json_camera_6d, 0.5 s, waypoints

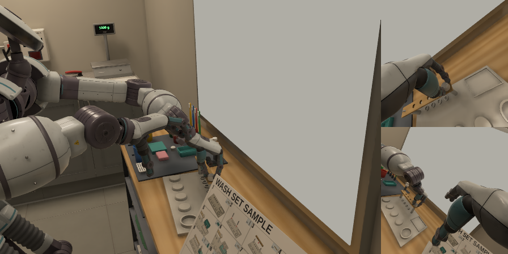R -65 68 977, 39 69 61, 63 -68 37, 119, tips 21 -14 152, 30 130 154, 6 130 155. L 75 176 1321, 7 93 36, -98 14 -16, 0, tips 7 -45 153, 37 -72 155, 9 -55 87. Base. Camera 762, -5 -93 -36
{"right": {"position": [-0.065, 0.068, 0.977], "rotation": [-0.677, -0.240, 0.696, 0.627, -0.683, 0.375], "gripper": 0.119, "thumb": [0.021, -0.014, 0.152], "index": [0.030, 0.130, 0.154], "middle": [0.006, 0.130, 0.155]}, "left": {"position": [0.075, 0.176, 1.321], "rotation": [0.203, 0.344, -0.917, -0.977, 0.136, -0.165], "gripper": 0.000, "thumb": [0.007, -0.045, 0.153], "index": [0.037, -0.072, 0.155], "middle": [0.009, -0.055, 0.087]}, "base": [0.000, 0.000, 0.000]}

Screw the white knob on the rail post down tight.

{"right": {"position": [-0.065, 0.069, 0.978], "rotation": [-0.677, -0.240, 0.696, 0.627, -0.683, 0.375], "gripper": 0.119, "thumb": [0.021, -0.014, 0.152], "index": [0.030, 0.130, 0.154], "middle": [0.006, 0.130, 0.155]}, "left": {"position": [0.076, 0.176, 1.322], "rotation": [0.202, 0.344, -0.917, -0.977, 0.136, -0.165], "gripper": 0.006, "thumb": [0.007, -0.039, 0.153], "index": [0.037, -0.079, 0.155], "middle": [0.009, -0.055, 0.086]}, "base": [0.000, 0.000, 0.000]}
